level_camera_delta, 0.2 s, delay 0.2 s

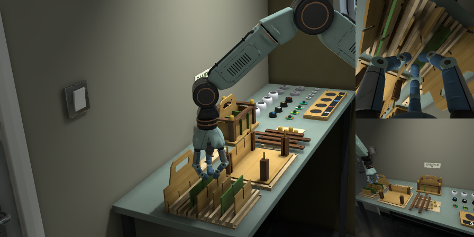R 46 670 1312, 0 100 0, -86 0 50, 16, tips 0 -16 146, 14 8 146, -13 8 147. Base. Camera 772, -3 35 94, 100 8 0

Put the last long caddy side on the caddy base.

R500520501500500500500t500500500i499499500m500500500 B500500500
